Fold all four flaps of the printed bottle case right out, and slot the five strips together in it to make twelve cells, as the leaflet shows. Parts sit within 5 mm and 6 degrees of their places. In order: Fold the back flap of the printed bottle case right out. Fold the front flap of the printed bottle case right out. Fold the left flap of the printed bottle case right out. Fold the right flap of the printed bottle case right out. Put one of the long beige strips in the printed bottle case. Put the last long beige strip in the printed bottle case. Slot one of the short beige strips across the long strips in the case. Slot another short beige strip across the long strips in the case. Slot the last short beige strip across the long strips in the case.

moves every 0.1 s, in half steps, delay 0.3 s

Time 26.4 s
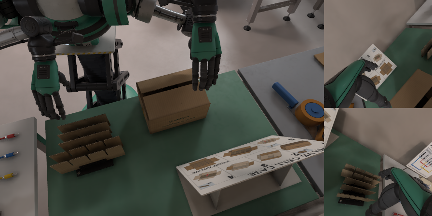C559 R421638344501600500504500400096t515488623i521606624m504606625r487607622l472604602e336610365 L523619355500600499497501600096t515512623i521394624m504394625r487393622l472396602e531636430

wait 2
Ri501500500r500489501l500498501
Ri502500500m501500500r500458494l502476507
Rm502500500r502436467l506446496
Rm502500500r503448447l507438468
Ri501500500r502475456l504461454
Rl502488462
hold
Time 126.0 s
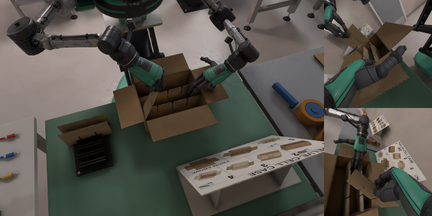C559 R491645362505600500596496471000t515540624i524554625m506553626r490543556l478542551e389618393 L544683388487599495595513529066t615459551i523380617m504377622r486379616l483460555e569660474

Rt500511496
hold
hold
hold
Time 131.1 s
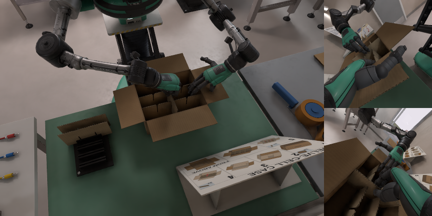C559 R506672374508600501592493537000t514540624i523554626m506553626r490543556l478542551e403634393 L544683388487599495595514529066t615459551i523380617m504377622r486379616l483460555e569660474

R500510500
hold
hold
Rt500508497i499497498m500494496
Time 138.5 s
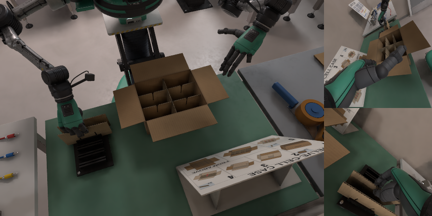C559 R424678336501600495531495405000t515541624i524555625m506554626r490540564l479539558e352623419 L567649393500600500574500568066t615459551i523380617m504377622r486379616l483460555e580644477

R500408500500502500500r500500497l500500498
R504404501t501512496r500500497l500501498
R508400502500500500500
R523414509500492500500r500501498l500501498
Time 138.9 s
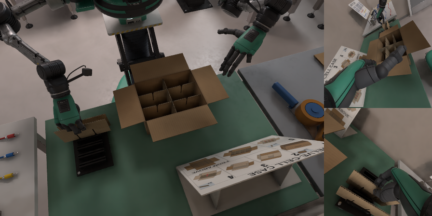C559 R424668336501600495531495405000t515540624i524554625m506554626r490540561l479539555e352620419 L567649393500600500574500568066t615459551i523380617m504377622r486379616l483460555e580644476

R549442519500482500500
R573470530500472500500
R592488538500466500500r499501499l500501499e527500469
R599498544500464498500e532498468
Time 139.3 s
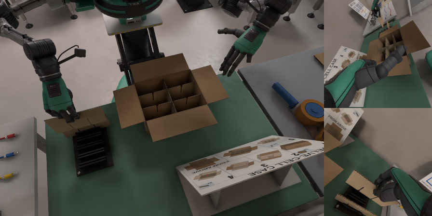C559 R426648337502600495532495406000t515540624i524554625m506553626r490540558l479540553e353617417 L567649393500600500574500568066t615459551i523380617m504377622r486379616l483460555e580644476

R603502545500464498500e536502465
R603500545500464498500r500501499e543504462
R603502545500464498500e547508461
R601500544500464498500e551506462
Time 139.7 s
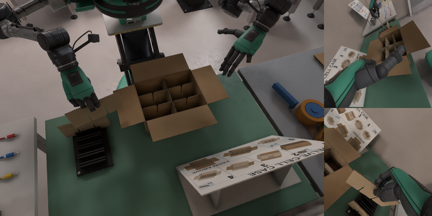C559 R445645345503600495553495416000t515540624i524554625m506553626r490541557l478541552e359617411 L567649393500600500574500568066t615459551i523380617m504377622r486379616l483460555e580644476

R601502544500462498500e558506461
R601500542500462498500
R601500542500464498500
R601500544500464498500
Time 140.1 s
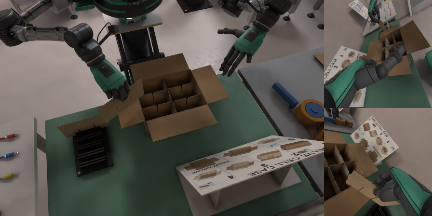C559 R467645355504600496574494433000t515540624i524554625m506553626r490542556l478542551e369618403 L567649393500600500574500568066t615459551i523380617m504377622r486379616l483460555e580644477

R601502544498464498500
R601502544498464498500e581500475
R601500544500464500500
R603500545500464498500
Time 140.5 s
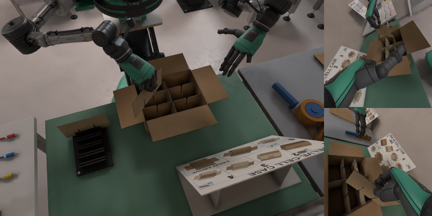C559 R486645363505600498588494452000t515540624i524554625m506553626r490542556l478542551e384619395 L567649393500600500574500568066t615459551i523380617m504377622r486379616l483460555e580644476

R603500545498464498500
R579500533498472498500
R537500516
hold
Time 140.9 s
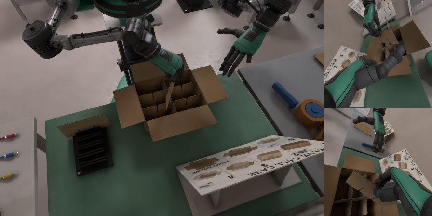C559 R510646374506600500598494481000t515540624i524554625m506553626r490542556l478542551e402620391 L567649393500600500574500568066t615459551i523380617m504377622r486379616l483460555e580644476

R496498499
hold
hold
R500508502498496500500
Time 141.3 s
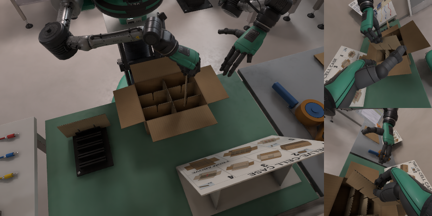C559 R521646378506600500600494493000t515540624i524554625m506553626r490542556l478542551e412620390 L568649393499600500574500568066t615459551i523380617m504377622r486379616l483460555e580644476

R497516505498492500500
R497524505498492500500
R498526502498492500500
R500520500500482500500
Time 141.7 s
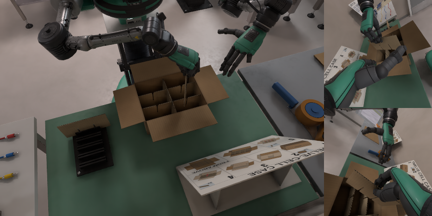C559 R521646378507600500600493493000t515540624i524554625m506553626r490542556l478542551e412621390 L567649393499600500574500568066t615459551i523380617m504377622r486379616l483460555e580644476

R500510500500472500500
R500504500500466500500
R498502498500466500500e518500500
R500504498500470500500
